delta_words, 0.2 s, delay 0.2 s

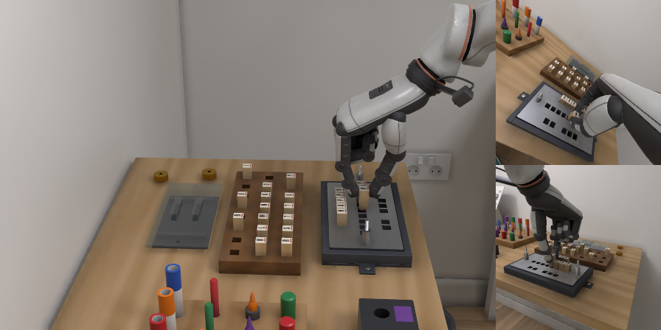R 180 573 1072, -3 100 2, -99 -3 10, 2, tips 21 50 176, 23 81 178, 10 64 89, -14 60 80, -31 59 72. Base. Camera 642, -1 44 90, 100 2 0

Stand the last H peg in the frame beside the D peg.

R down 10 tipaway 0 close 2t501513496i502489497m500500500r500500501l500500500 B500500500
